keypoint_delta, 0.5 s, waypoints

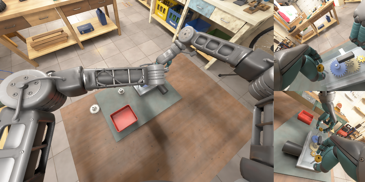R 160 489 393, 2 100 -1, -95 1 -32, 33, tips 15 23 124, 24 71 125, 6 71 125, -10 40 66. L 11 487 298, 0 100 0, 65 0 -76, 34, tips 15 -22 124, 24 -71 125, 7 -71 125, -10 -40 66. Base. Head -8 64. Camera 598, 0 90 44, 100 0 0

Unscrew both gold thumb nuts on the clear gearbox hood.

R502499500486501456505500543t499500500i500500500m500501500r500500500 L498501499456500488545500512t500500500i500499500m500500500r500500500 B500500500
